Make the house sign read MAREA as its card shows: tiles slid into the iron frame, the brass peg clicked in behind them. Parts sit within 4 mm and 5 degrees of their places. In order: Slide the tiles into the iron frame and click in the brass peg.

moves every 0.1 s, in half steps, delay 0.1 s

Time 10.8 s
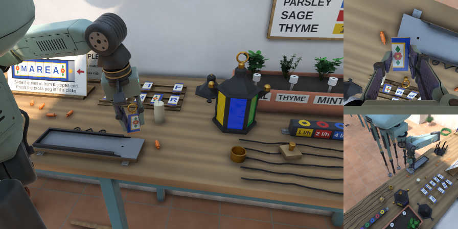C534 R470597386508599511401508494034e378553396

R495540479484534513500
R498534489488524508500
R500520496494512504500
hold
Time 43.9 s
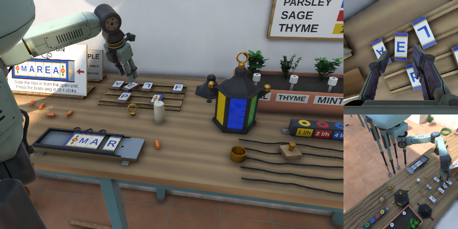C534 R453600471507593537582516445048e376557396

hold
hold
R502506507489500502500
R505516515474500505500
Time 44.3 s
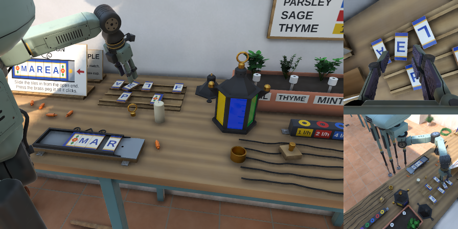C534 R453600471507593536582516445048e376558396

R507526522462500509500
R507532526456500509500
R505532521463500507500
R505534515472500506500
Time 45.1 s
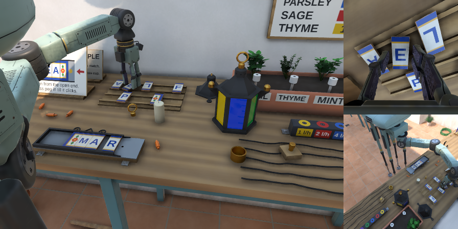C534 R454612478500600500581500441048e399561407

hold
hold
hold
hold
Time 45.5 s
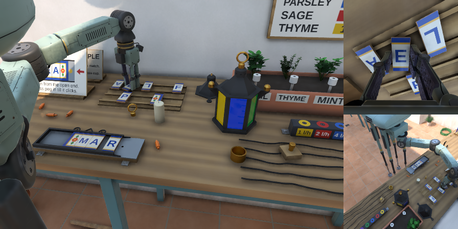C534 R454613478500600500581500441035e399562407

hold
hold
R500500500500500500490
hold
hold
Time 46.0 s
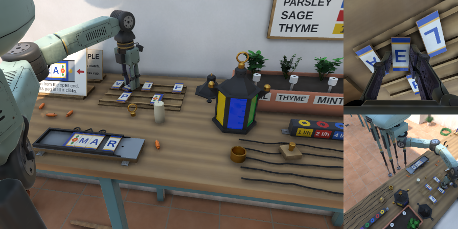C534 R454613478500600500581500441035e399562407

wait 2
R500486500
R498470499502500501500
R497456490506498500500
R493450474511494498500
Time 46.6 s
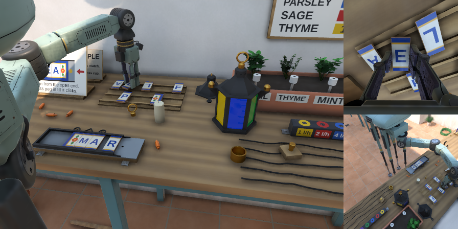C534 R454610478500600500581500441034e399560407

R489448451521490495500e420482467
R485448428531490493500
R487456405534488490500
R491462389530488488500
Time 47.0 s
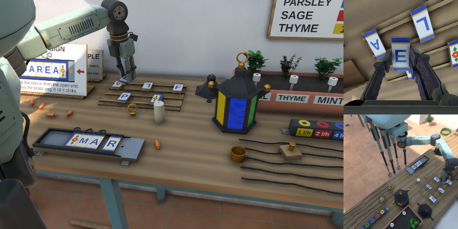C534 R452599468502599517584507447034e384556400

R499470382520486488500
R506478378509486488500
R515486377499488491500e465494469
R520490375495488492500e480492479
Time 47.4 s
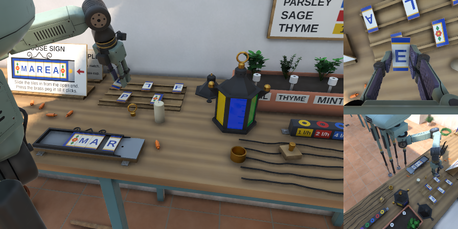C534 R452592444508594534590508457034e366552387

R526496377492488493500e491492490
R530502377490488492500
R537510377488488491500
R540516378486486492500
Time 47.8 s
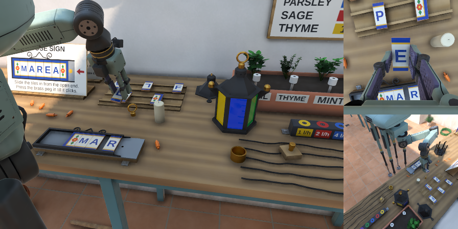C534 R457591418510594532593502465034e363550384

R542524381480486497500
R540534385474486501500
R534546402469486507500
R525554424465488514500
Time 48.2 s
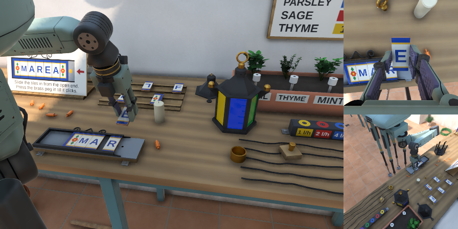C534 R465596393510597522597496474034e369546388

R516552453469492514500
R509544478479494509500
R504526491490496505500
R501510496
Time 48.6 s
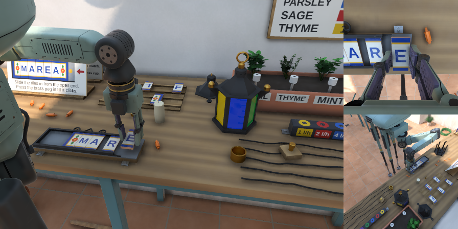C534 R469607382500600502598500482034e379547395

hold
hold
R500510500
R502520501
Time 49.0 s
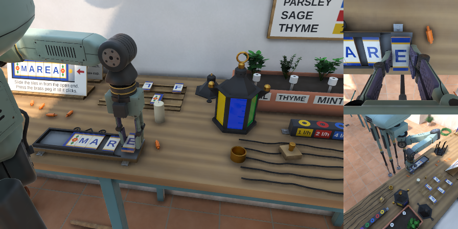C534 R469608382500600500598500482034e380547395

R502520501e500516506
R499514502500500500510
R499506502500500500506
R500502500
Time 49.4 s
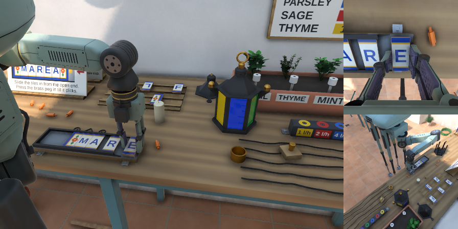C534 R469612382500600500598500482037e380550396

hold
R498500499
R487500501
R473500504
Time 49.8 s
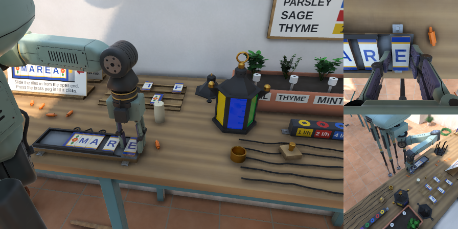C534 R469612382500600500598500482041e380550396

R451500509
R439500513
R437500512
R450500508
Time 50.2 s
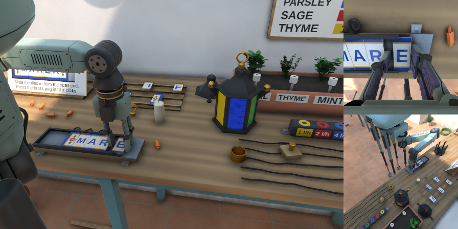C534 R458612384500600500598500482041e370552390

R470500506
hold
R500500500
hold
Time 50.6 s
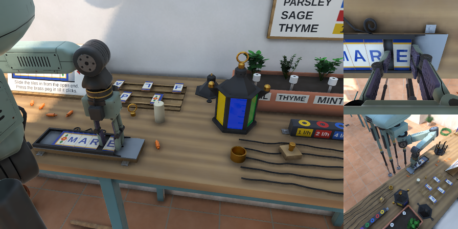C534 R453612385500600500598500482041e362553384

hold
hold
R502488501
R501476503500502500507
R500472506505514498500
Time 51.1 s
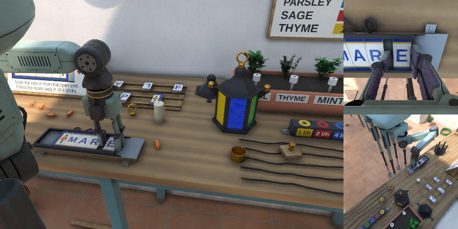C534 R453611385500600500598500482041e363553384

R496474511510530497500
R491476524516544498500e485518490
R487476538522554498500
R484476552528562500500
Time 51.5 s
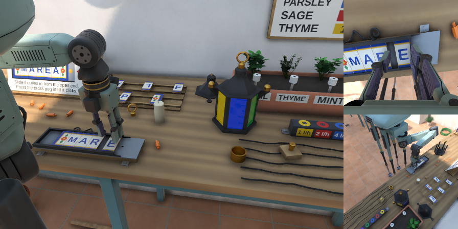C534 R452605387502600507593501464041e361553383

R483478562530564505500
R481480572529568509500
R481484576525570514500
R482486581521570519500
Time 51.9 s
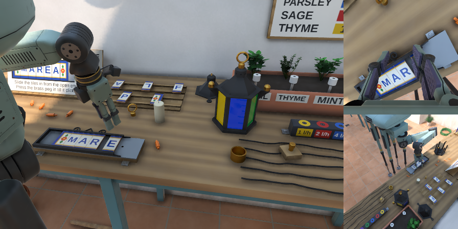C534 R449601400507597524567514427048e356559378

R482486585515570523500
R485488584511568526500
R485490589509572527500
R488492587509570527500
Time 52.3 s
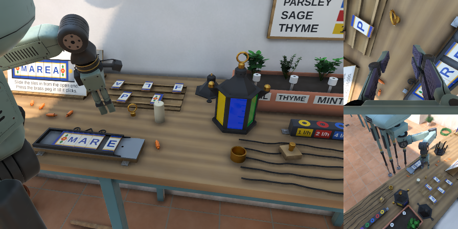C534 R445598417507595531520529406048e355561378

R490494588509570527500
R493494590509572527500
R493496590507570526500
R493496590509572527500
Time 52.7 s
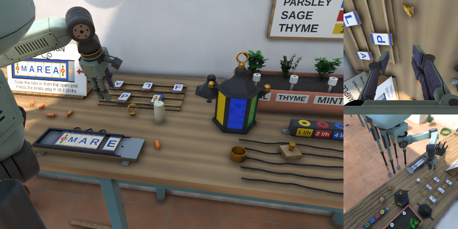C534 R442596436505594533466533412048e358560382

R494498588509570527500
R495500586509570527500
R496502582507570526500e529502526
R497504580507570526500
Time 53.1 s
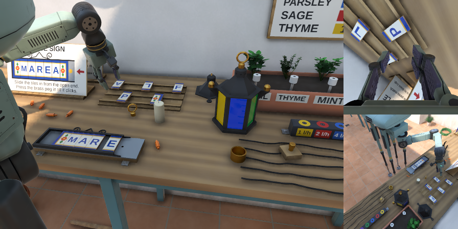C534 R441596455504594535422525443048e363559386

R498506577506570528500
R498510568507566526500
R496512554508560524500
R497514535505550519500
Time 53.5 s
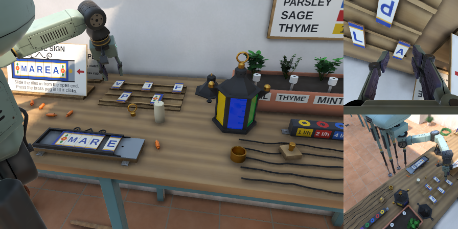C534 R440597471504593536401508489048e369559391

R501512520505538515500
R503508510503522510500
hold
hold
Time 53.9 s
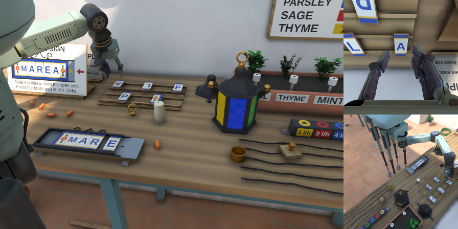C534 R439600476504593538402497517048e371559393

hold
R500508506487498499500
R501518515473498503500
R502528522462500505500
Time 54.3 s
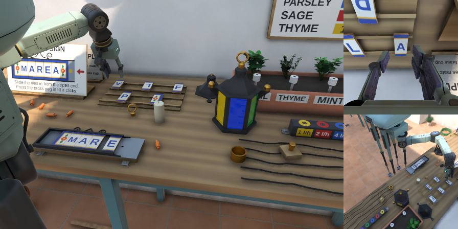C534 R439600476503594535402497517048e373559394

R503532525455500504500
R502534522460500504500
R502534516473500504500
R500530506486500503500
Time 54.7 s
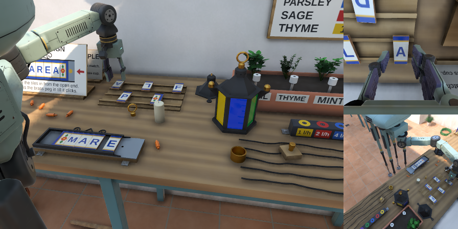C534 R440607481501600506402500518048e389560403

R499524502
R499516502
R499512502502500501480
hold
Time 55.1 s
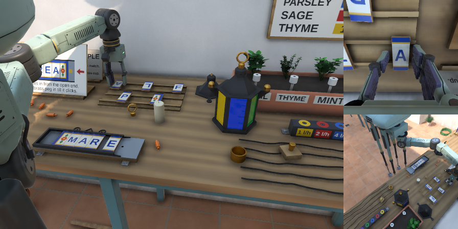C534 R440612482500600500402500518048e394562405

hold
hold
hold
hold
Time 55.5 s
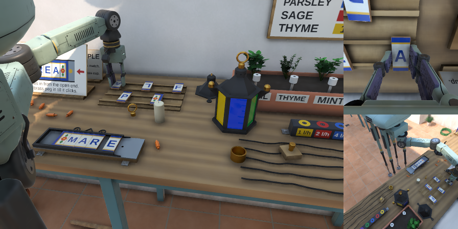C534 R440613482500600500402500518035e394562405

hold
R500500500500500500490
hold
hold
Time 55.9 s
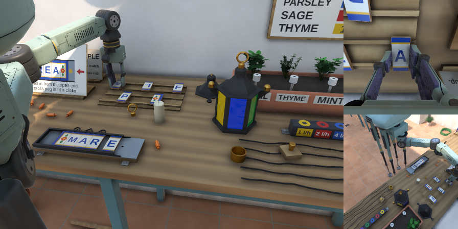C534 R440613482500600500402500518035e394562405

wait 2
R501486498
R501472498501496498500
R502460494503486499500
R502458488507472498500
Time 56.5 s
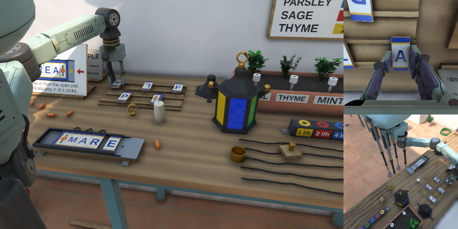C534 R440610482500600500401500517034e394561405

R507456475515458495500
R513458460521450491500
R516458446524442488500e425490460
R519462434525436484500
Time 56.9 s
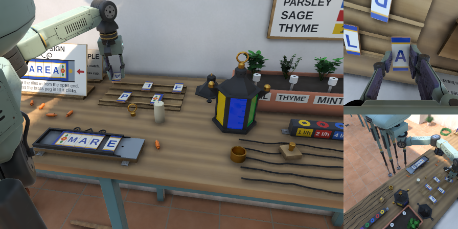C534 R441601477502599511401503490034e385557401

R522470427523434479500
R525474419519434477500
R527476414512434475500
R526480409506432472500
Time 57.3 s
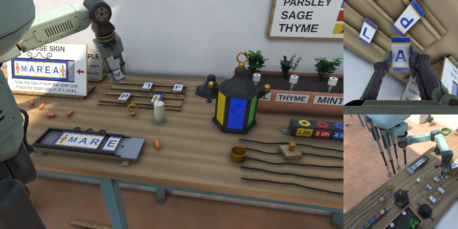C534 R446594462505595530417520448034e371554392

R524486409498434471500
R525488407492432471500e482496485
R528492406489434472500e490498492
R529494404489432472500
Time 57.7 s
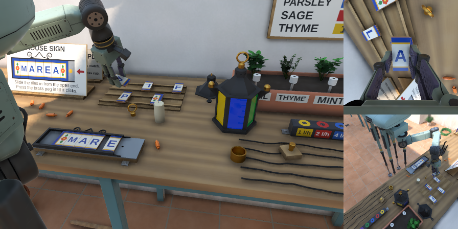C534 R451591443508593535456535417034e365552387

R528498406489434474500
R526502405487434473500
R527506403486432471500
R527508408485432473500
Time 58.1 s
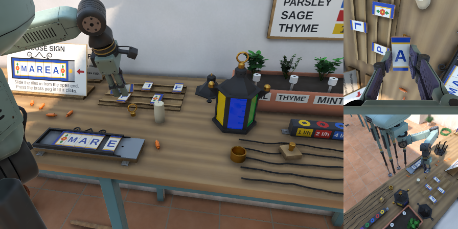C534 R457590423510594533508532406034e364550385

R528510410483434476500
R528516410480434479500
R526520411477432481500
R523524417476432484500
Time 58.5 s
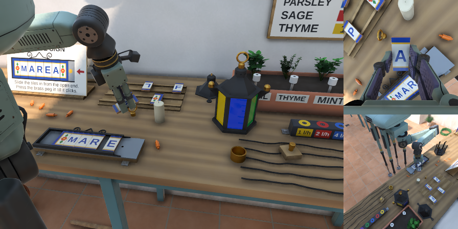C534 R463593404512595528556517419034e366546385

R523532423471432491500
R521538433468436499500
R516542446470442506500
R511540461474452507500e542512531
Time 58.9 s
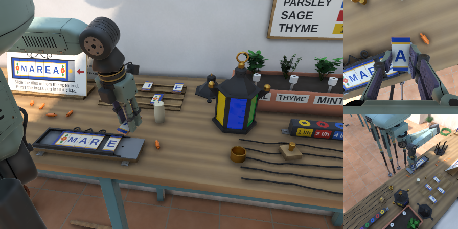C534 R467599387508599514589500453034e373540388

R507538477480464507500e529542537
R504532489487474506500e520536527
R501518496494486504500
R501506498
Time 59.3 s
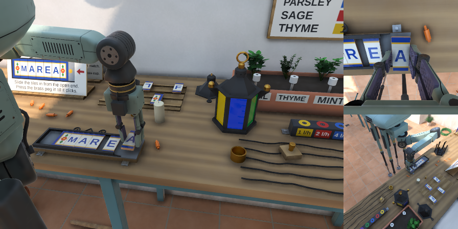C534 R469607382500600501598500480034e379544394

hold
hold
R497510501
R497520501
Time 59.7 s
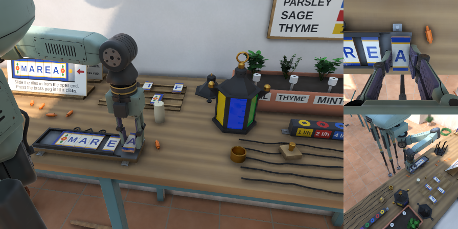C534 R469608382500600500598500482034e380544395

R498522499
R500514500501500498510
R500508500500500500506
R500502500500500500500
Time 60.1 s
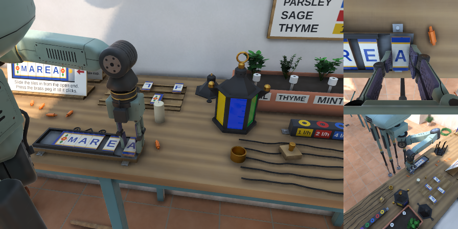C534 R469612382500600500598500482037e379546395

hold
R497498501
R488500504
R474500505
